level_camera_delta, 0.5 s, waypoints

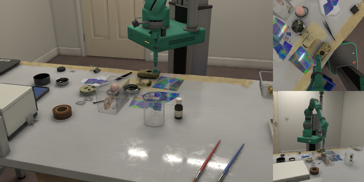R 70 519 1238, 0 100 0, -49 0 87, 40. Camera 539, -1 44 90, 100 3 0

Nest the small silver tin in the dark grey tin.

R463457495
